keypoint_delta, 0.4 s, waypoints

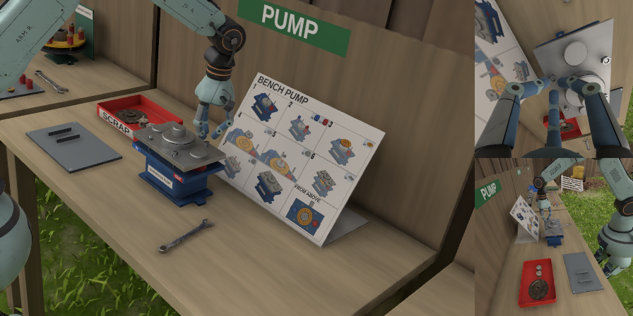R -3 592 1212, -7 100 1, -99 -7 13, 16, tips 0 -16 147, 14 8 146, -14 8 147. Base. Camera 758, 6 48 88, 99 -12 0

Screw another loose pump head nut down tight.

R502519501491500511501499487t500500500i500500500m500500500
